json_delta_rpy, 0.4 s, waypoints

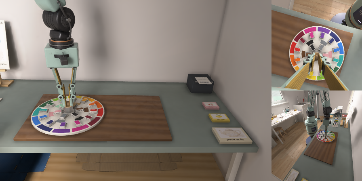R 576 27 84, 0 0 -100, -74 67 0, 15. Base. Camera 68 -699 566, 72 53 -45, 61 -79 5

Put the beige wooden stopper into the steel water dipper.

{"arm": {"position": {"x": -1.0, "y": 0.3, "z": -0.8}, "rotation": {"roll": 0.0, "pitch": -0.1, "yaw": 0.0}, "grip": 0.16}, "base": {"forward": 0.0, "left": 0.2, "turn_left": 0.0}}
